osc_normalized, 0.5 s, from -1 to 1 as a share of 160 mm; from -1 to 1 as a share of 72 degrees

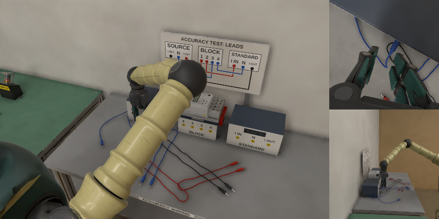R 777 -14 98, -1 0 -100, 24 -97 0, 35. Base. Camera -143 -604 975, 71 35 -61, 42 -91 -4

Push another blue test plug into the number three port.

[-0.236, 0.221, 0.052, 0.004, -0.005, 0.677, 0.38, 0.000, 0.000, 0.000]
